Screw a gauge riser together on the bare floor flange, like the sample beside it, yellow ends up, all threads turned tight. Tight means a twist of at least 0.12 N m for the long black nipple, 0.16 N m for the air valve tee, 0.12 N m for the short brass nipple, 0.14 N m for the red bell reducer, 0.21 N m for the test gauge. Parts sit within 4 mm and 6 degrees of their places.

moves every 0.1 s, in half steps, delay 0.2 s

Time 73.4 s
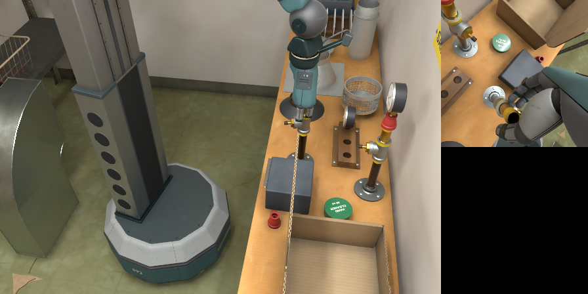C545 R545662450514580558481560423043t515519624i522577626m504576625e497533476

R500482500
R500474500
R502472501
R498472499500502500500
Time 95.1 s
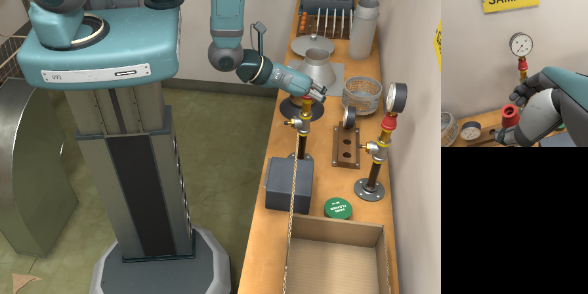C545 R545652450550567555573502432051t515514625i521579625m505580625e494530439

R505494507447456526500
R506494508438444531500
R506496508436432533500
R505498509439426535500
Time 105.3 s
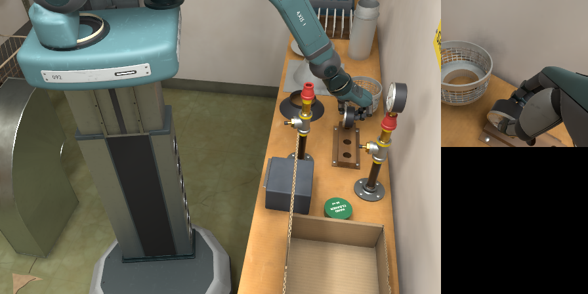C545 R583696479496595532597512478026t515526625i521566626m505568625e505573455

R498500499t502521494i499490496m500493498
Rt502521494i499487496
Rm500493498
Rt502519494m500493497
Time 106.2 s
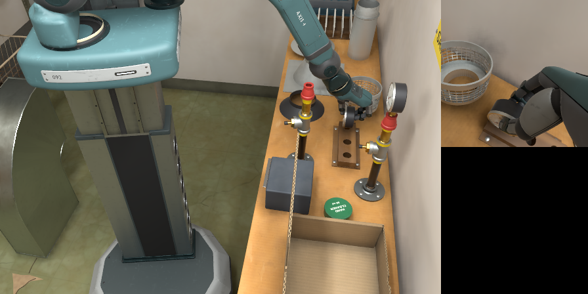C545 R582696479496595532597512478021t515529624i521565625m504566625e505573455

R477414484500502500500
R466402475501504498500
R456396468501504498500
R451394465500504500500
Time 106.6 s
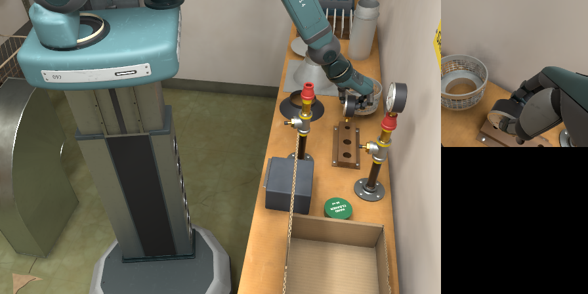C545 R580683477497595532597511477021t515529624i521565625m504566625e504558454

R450396463500506500500
R447398461500506500500
R444402461499506502500
R441404458500506503500
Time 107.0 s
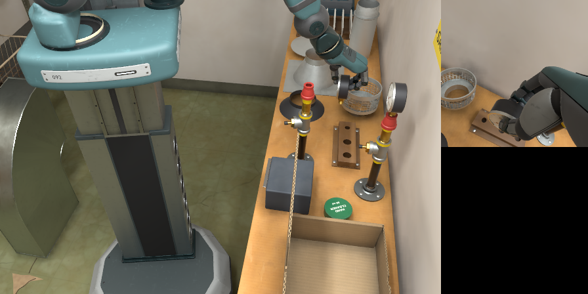C545 R570660470500594533596510473021t515529624i521565625m504566625e495534449

R441408456500508503500
R441420458499508502500
R444434461499506502500
R448448462499506502500
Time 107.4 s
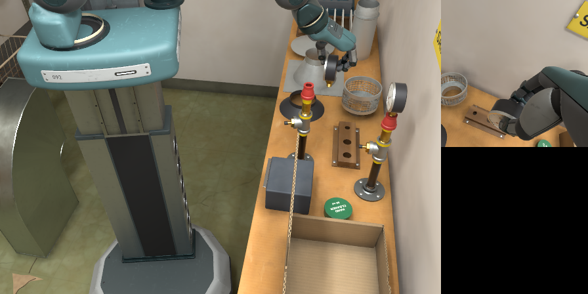C545 R558640461501594533594510468021t515529624i521565625m504566625e481514444

R453464466499506504500
R468492476
R486512488
R495514496
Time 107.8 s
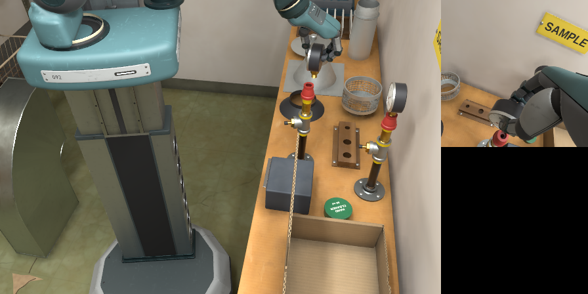C545 R546628453502595532592511463021t515529624i521565625m504566625e468504440

R498506499
R498500499500500500500
hold
hold
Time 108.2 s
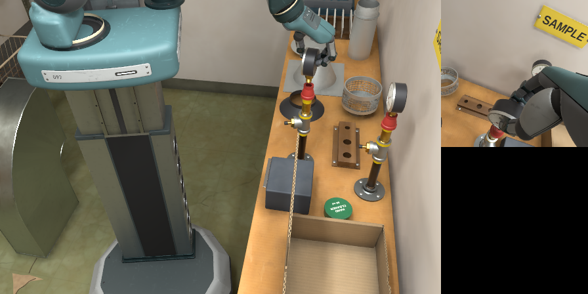C545 R545630451501595532592511463021t515529624i521565625m504566625e468504439

R503502500
R501504498502502501500
R498506499
R500506500500500500500
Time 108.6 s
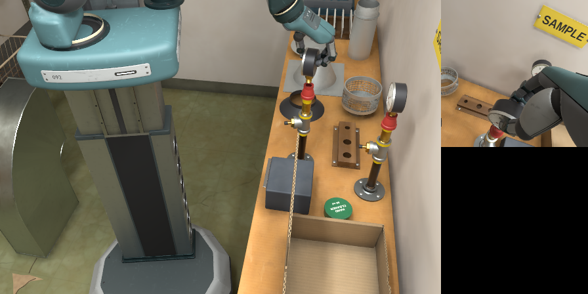C545 R545630451501595532592511463021t515529624i521565625m504566625e468504439

R500506500
R500504500
R498504499
R498504499
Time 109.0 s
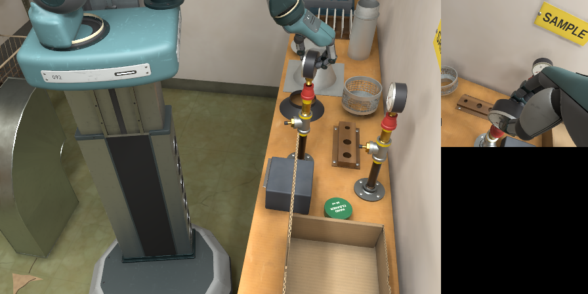C545 R545632451501595532592512462021t515529624i521565625m504566625e470505439

R500506500
R500506500
hold
hold
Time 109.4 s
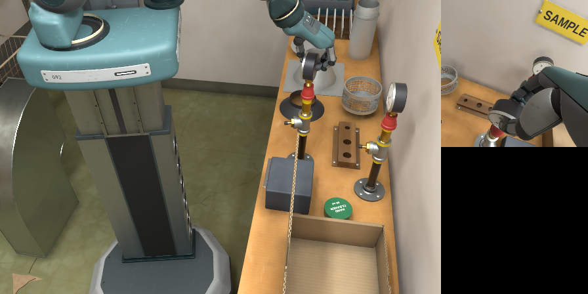C545 R545633451501595532592512462021t515529624i521565625m504566625e470506439

Rt502514496i500489497m500494498
Rt501505499i500496499m500498499
Rt500499500i500501500m500501500
Rt500497500i500503500m500503500
Rt500495500i500505500m500505500
Rt500482500i500517500m500517500
Rt500477500i500523499m500519500
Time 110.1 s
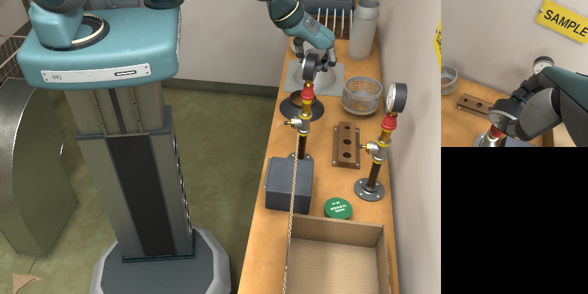C545 R545633451501595532592512462026t516527624i521568626m504569625e471506439

Rt500482500i500517500m500516500
Rm500507500
Ri500501500
hold
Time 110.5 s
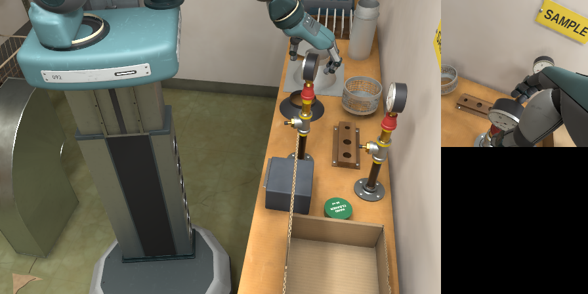C545 R545633451501595532592512462068t515506625i521589626m504588625e471506439

hold
R500498500
hold
R500494500497496500500
R504476493483478504500
R510460485471458507500
R529464480464446506500
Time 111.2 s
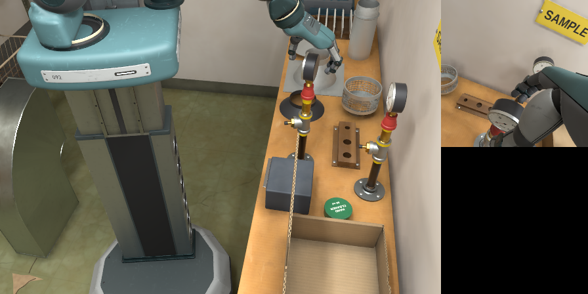C545 R545633451500595531592512463070t515504625i521589625m504589625e470506439

R548478480464442506500
R558502483470454501500
R557520491481470495500
R538532501496492492500
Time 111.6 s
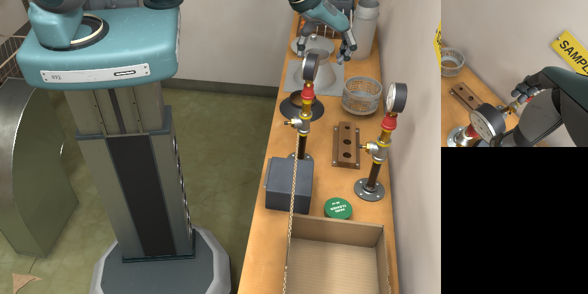C545 R550626446489599505599511497070t515504625i521589625m504589625e469505438

R516534508508508491500
R497522503506510492500
R481508495503506497500
R461500496
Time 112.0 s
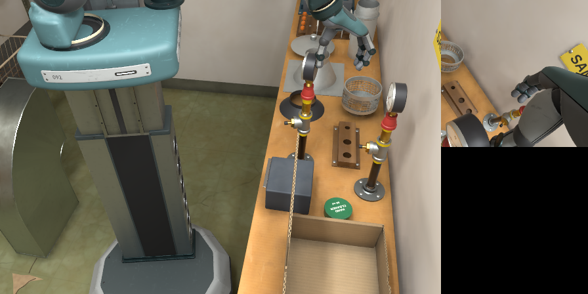C545 R559632445493600498600507506070t515504625i521589625m504589625e477511439

R450500507500498500500
R454500530500494500500
R472500549500490500500
R497500557500488500500
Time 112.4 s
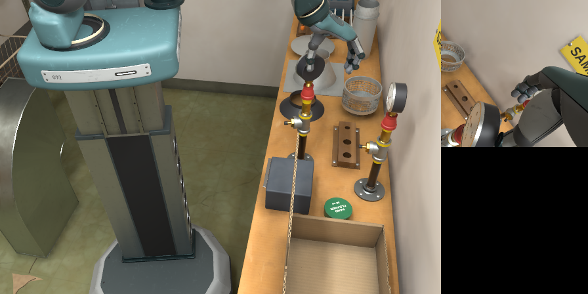C545 R552633445494600500600506504069t515505625i521589625m504589625e474508439

R519500555500488500500
R538500539
R550502518
R552500491500504500500t500502499
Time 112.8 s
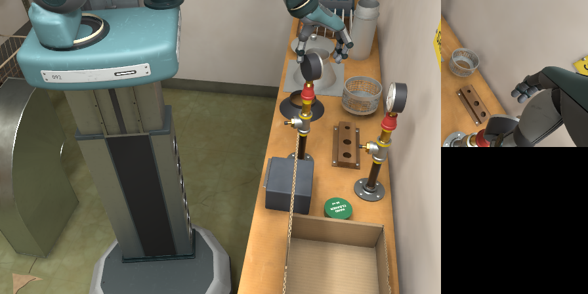C545 R551633456495600499599505513071t515503625i521589625m504589625e474508443

R544500466500508500500
R522500448500510500500
R500500440500512500500t499501500
R475500448501510498500t498500500
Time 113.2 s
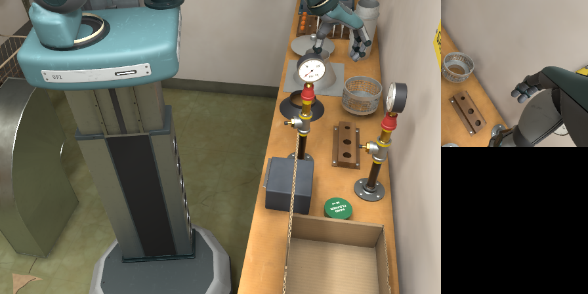C545 R561634455494600499599506511070t516504624i521589625m504589625e479512443

R455500463500506497500
R446500489t498499500
R446500515500496500500t499498501
R461500538499490502500
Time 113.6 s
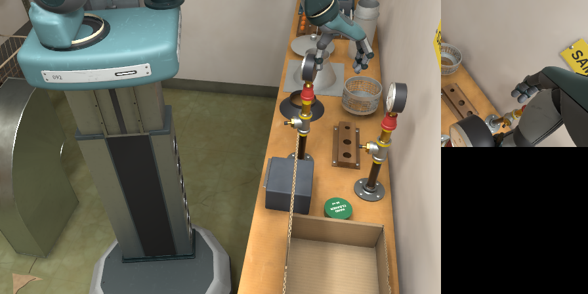C545 R557634445495600500600505503068t515506624i521589625m504589625e477510438

R481500554499488502500
R507500558500488500500t502499500
R527502551500490500500
R544502532
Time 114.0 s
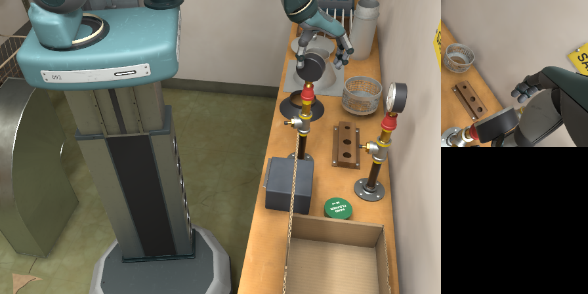C545 R549634452495600499599505509070t513504625i521589625m504589625e473508441

R553500508t502501500
R549500481500506500500t501502500
R537500458500510500500t500503500
R513500443500512500500
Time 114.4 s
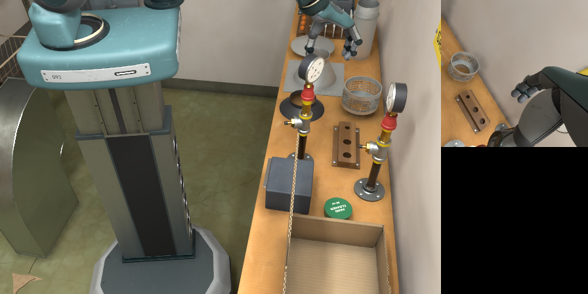C545 R557634458494600499599506514072t516502624i521589625m504589625e477511444

R489500441501512498500
R466500453501510498500t498501500
R451500472t497499500
R445500501500498500500
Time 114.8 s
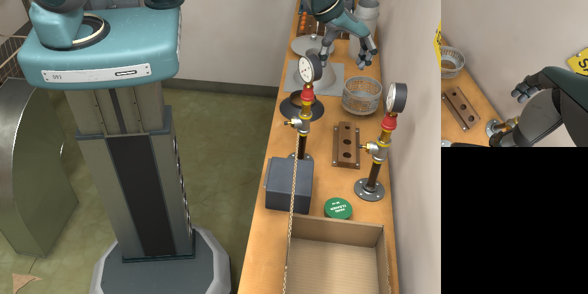C545 R561634448494600500600506505068t517506625i521589625m504589625e479512440

R450500526500494500500t499497500
R467500546500488500500t500497500
R489500556499486502500t501497500
R515500554500488500500t502498500
